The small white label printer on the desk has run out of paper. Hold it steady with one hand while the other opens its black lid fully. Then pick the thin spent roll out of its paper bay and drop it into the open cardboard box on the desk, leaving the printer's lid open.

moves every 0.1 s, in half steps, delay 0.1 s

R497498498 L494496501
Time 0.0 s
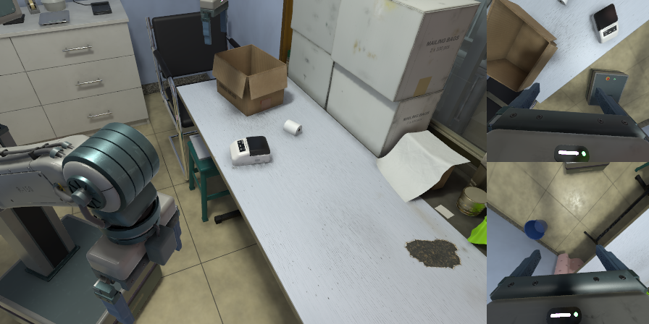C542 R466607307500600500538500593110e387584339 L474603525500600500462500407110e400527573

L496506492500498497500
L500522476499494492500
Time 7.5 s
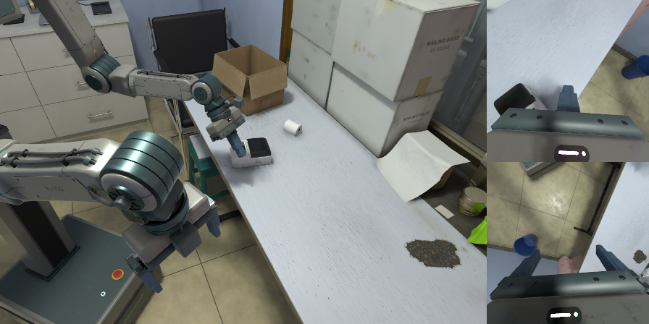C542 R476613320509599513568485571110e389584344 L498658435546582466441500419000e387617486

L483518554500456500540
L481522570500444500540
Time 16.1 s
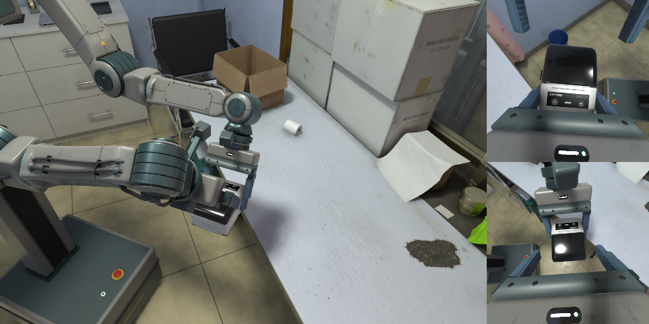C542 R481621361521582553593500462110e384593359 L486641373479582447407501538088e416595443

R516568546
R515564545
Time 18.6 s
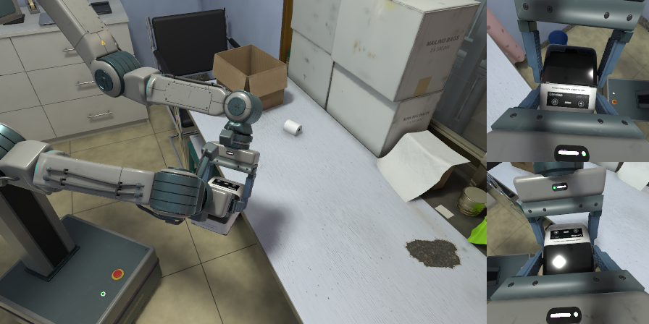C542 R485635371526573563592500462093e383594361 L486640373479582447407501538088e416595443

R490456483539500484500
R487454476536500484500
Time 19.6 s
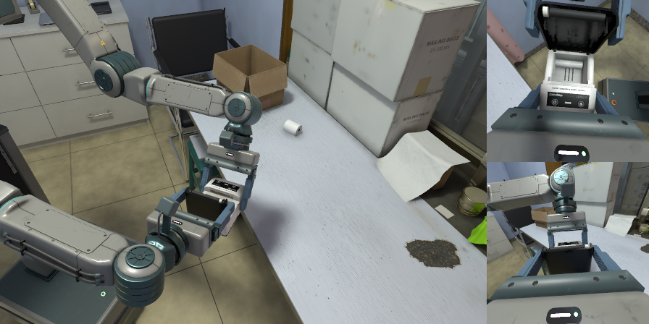C542 R480622359537521590592500462094e376596344 L486641373479582447407500538088e416595443

R487496473517500493500
R489498477513500495500
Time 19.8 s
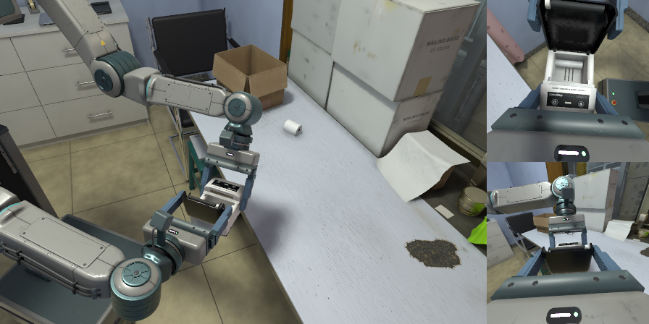C542 R479622357538514592592500462093e376595342 L486641373478582446407500538088e416595443

R492498484508500496500
hold
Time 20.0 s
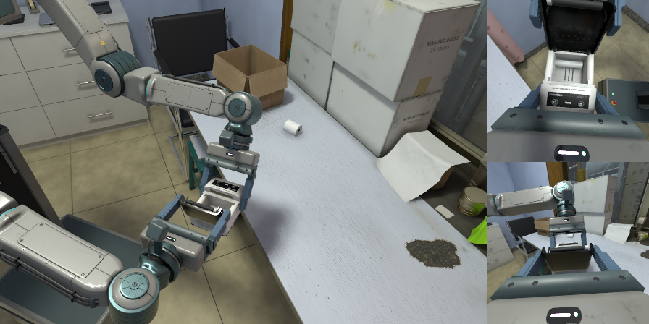C542 R479622356538510592592500462093e377595340 L486641373478582447407500538088e416595443

hold
hold
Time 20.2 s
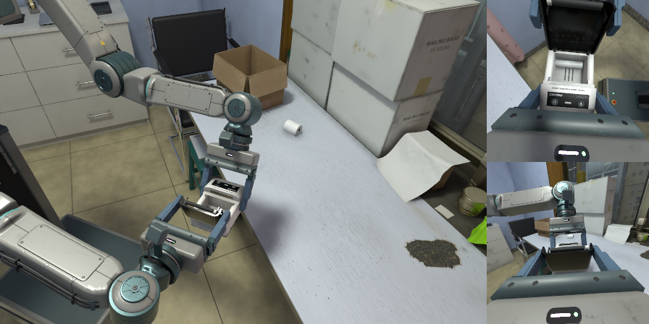C542 R479623355538509592592500462093e377594340 L486641373479582447407500537088e416595443

R496496502500500500500
hold
hold
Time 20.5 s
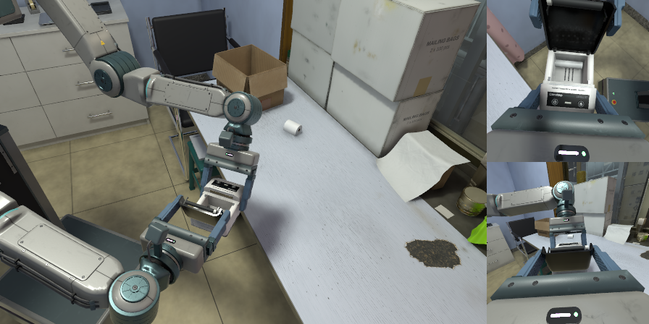C542 R479623356538509592592500462093e377594340 L486641373479582447407500538088e416595443

hold
hold
R496496502
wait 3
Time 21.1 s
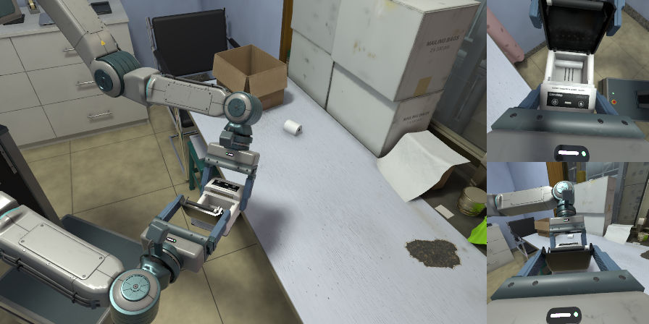C542 R479623356538509592592500462093e377594340 L486641373479582447407500538088e416595443

hold
R496496502
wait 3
R497496500500500500517
hold
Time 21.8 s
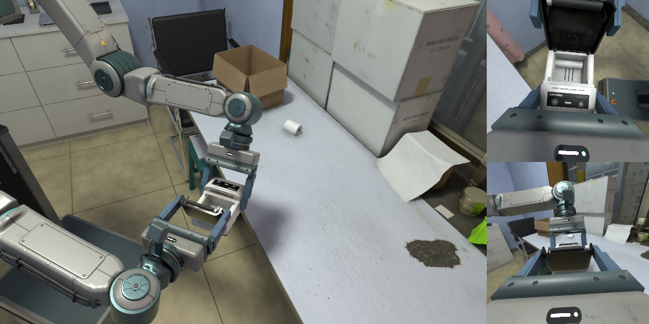C542 R479623356538509592592500462093e377594340 L486641373479582447407500538088e416595443

hold
hold
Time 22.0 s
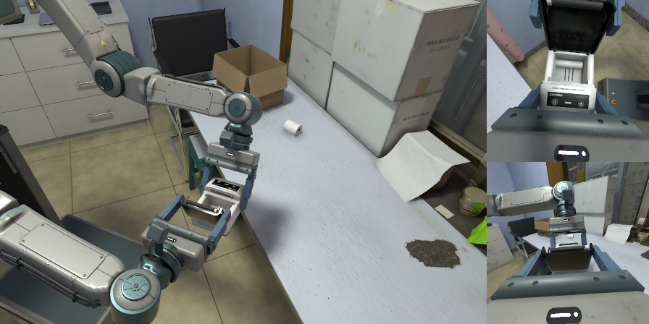C542 R479623356538509592592500462103e377594340 L486641373479582447407500538088e416595443

R496496502
hold
R494494495
R485492470501500498500
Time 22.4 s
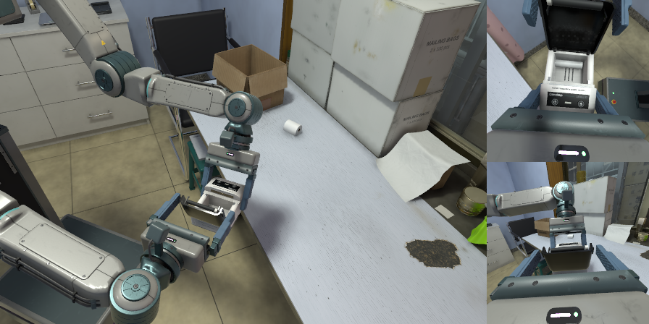C542 R479623356538509592592500462110e377594340 L486641374479582447407500537088e416595443

R473484441 L499496509500496500500
R465472418 L501504526504484498500
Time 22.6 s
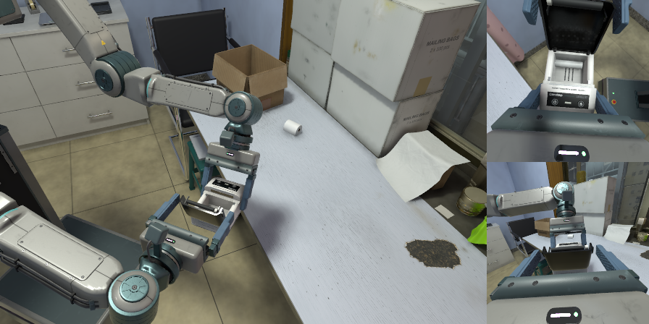C542 R478622355538509592592500462110e376594339 L486641374479582447407500537088e416595443

R461462413 L504512550508468499500
R468456428 L506520573510452497500
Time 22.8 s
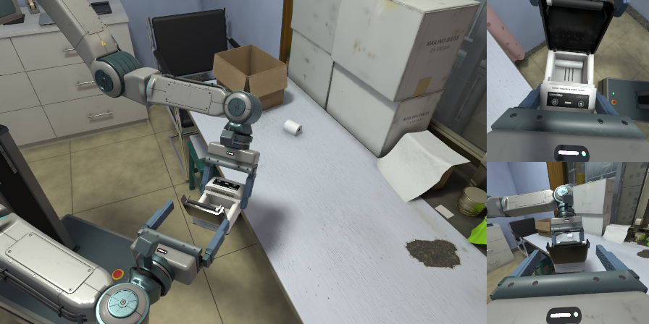C542 R476621348538508592592500462110e375594336 L487642375480582447406500535088e415596444

R475458453 L508524592510444497500
R486470478 L510524593506446499500
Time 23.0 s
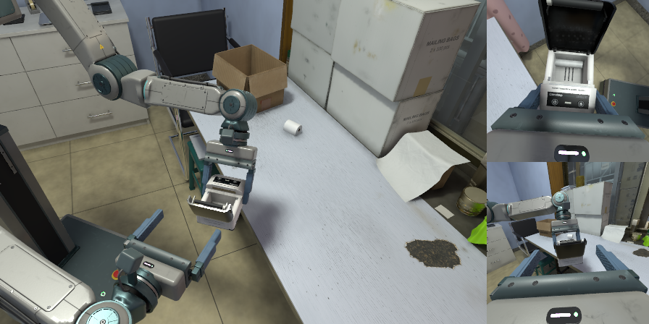C542 R473618340538508592592500462110e372594331 L487643380488584448402500522088e411600448

L510522586503450500500
L511522581502452501500
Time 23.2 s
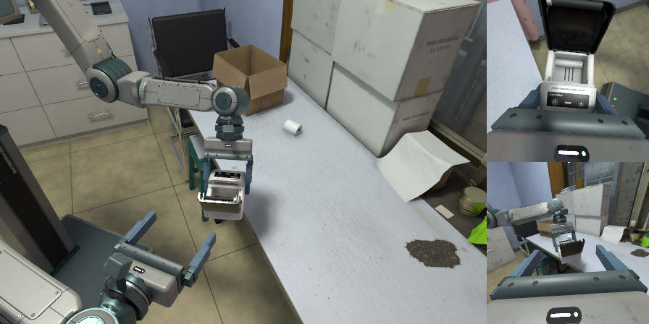C542 R471615337538508592592499462110e371594330 L488646388498586448400500505088e406605453

L509524580500450500500
L509524583500448500500
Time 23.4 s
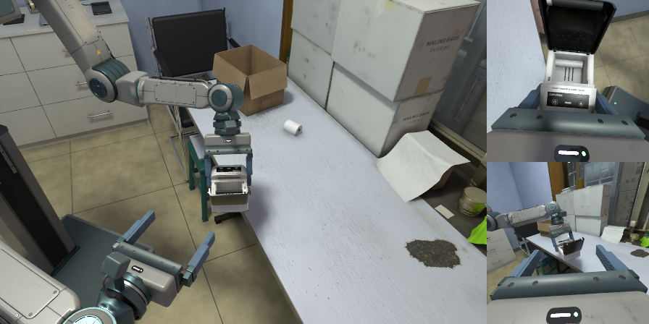C542 R471614338538508592592499462110e371594329 L490648395505586449400500490088e403608458

L507524583500446500500
L508522582500450500500
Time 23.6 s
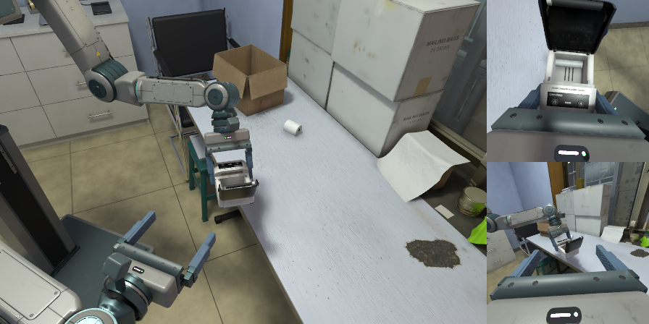C542 R471614337538508592592500462110e371594329 L491651402513586451403500475088e399611464

R496496502 L507522579500452500500
L508522577500452500500
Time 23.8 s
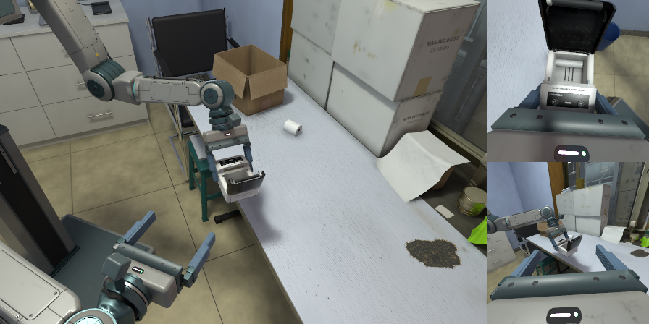C542 R471614337538508592592499462110e371594329 L492653409520586453408500460088e396613468

L509524580501450498500
L509524583501448498500
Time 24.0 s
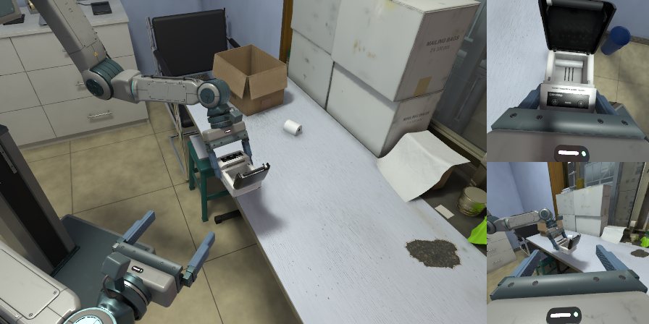C542 R471614337538508592592499462110e371594329 L493655416527586457415500447088e393615473

L509522583500448497500
L507522579498450499500
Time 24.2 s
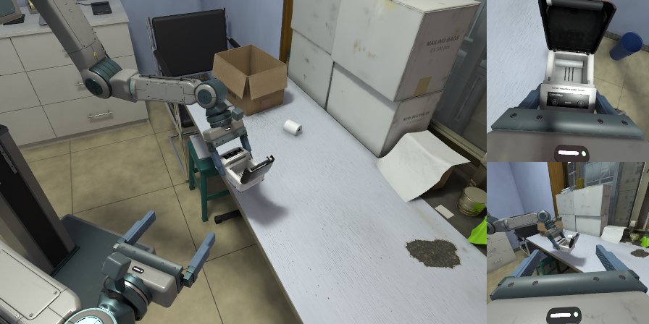C542 R471614337538508592592500462110e371594329 L494658423533586462424500435088e391616477

L508520575498452499500
L508522577500450500500
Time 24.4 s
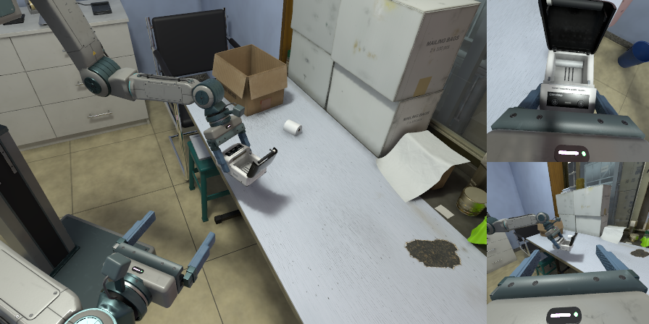C542 R471614337538508592592499462110e371594329 L495660430539586467436500424088e388616481

L509522580500448500500
L509524583500448500500
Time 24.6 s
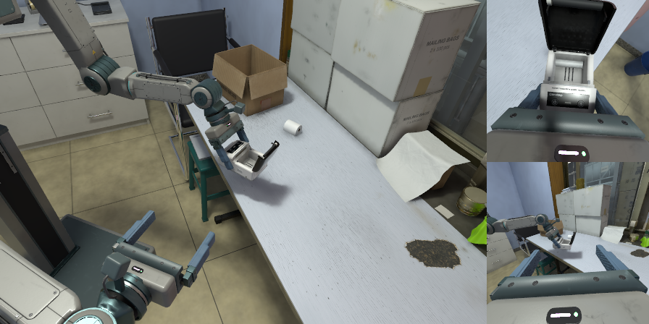C542 R471614337538508592592499462110e371594329 L496662437543586473447500415088e387617484

L511522584501448498500
L510522579501450498500
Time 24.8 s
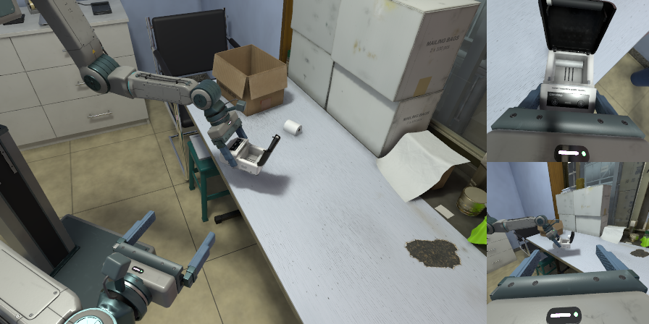C542 R471614337538508592592500462110e371594329 L497665444547586480462500408088e386617486

L508522575501452498500
L508522577500450500500
